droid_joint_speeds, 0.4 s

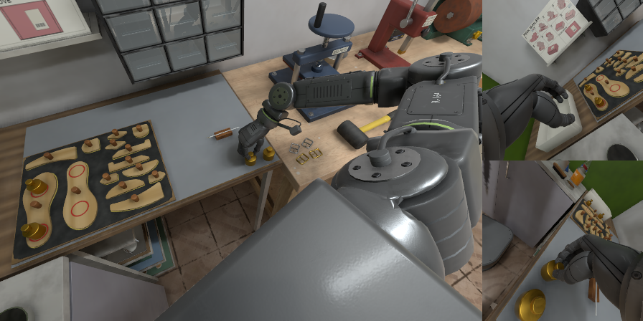R joints 46 82 -74 107 114 -46 -71, 386 -321 55, 0 0 -100, 26 96 0, 9, tips 13 27 105, 20 49 105, 5 49 105, -8 34 54, -18 33 49. L joints 36 121 -48 140 57 -14 49, 400 338 282, 33 -9 -94, -91 24 -34, 30, tips 13 -18 105, 20 -61 106, 6 -61 106, -8 -34 55, -18 -33 50. Torso joints 843. Base. Head -40 56. Camera 106 -46 601, 43 -36 -83, -64 -77 0

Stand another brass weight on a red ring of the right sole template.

[0.06, 0.03, 0.04, 0.08, -0.05, -0.06, 0.13, 1.00, 0.001, 0.003, -0.001, -0.001, -0.003, -0.001, -0.001, -0.004, -0.003, 0.000, 0.000, -0.004, -0.001, 0.000, -0.004, 0.00, 0.00, 0.00, 0.00, 0.00, 0.00, 0.00, 0.62, 0.000, 0.000, 0.000, 0.000, 0.000, 0.000, 0.000, 0.000, 0.000, 0.000, 0.000, 0.000, 0.000, 0.000, 0.000, 0.000, 0.000, 0.000, 0.000, 0.00, 0.00]
